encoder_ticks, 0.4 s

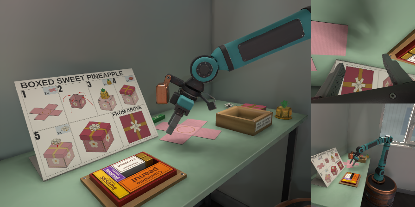R joints -45 -9 121 0 39 0, 473 417 76, 34 35 -87, -71 70 1, 72. Camera -58 865 335, 78 -57 -24, -60 -80 -5
1533,1943,3425,2053,2489,2045,72

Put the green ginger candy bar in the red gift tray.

1727,1972,3390,2322,2615,1422,66
